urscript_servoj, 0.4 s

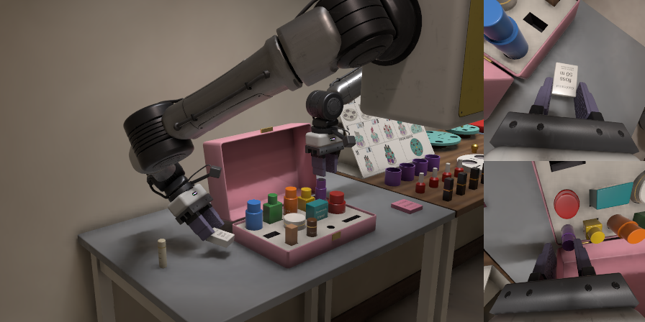R joints 75 35 -110 111 70 -69 81, 410 -136 137, -5 0 -100, 0 100 0, 33. L joints 54 36 -86 69 105 -87 53, 437 223 62, -62 -30 -73, -43 90 0, 39. Torso joints 456. Base. Camera -498 897 580, 74 -61 -29, -64 -77 -1
servoj([1.3117, 0.6168, -1.9257, 1.9337, 1.2213, -1.2009, 1.4189]) # right
rq_move(167) # right
servoj([0.9356, 0.6216, -1.5088, 1.2047, 1.8378, -1.5196, 0.9331]) # left
rq_move(150) # left
set_torso([0.456])
set_base([0.000, 0.000, 0.0000])

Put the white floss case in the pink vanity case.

servoj([1.2951, 0.7909, -1.9313, 1.9298, 1.4896, -1.2551, 1.1611]) # right
servoj([1.0299, 0.7585, -1.6111, 1.8400, 1.3194, -1.3283, 1.3847]) # left
rq_move(171) # left
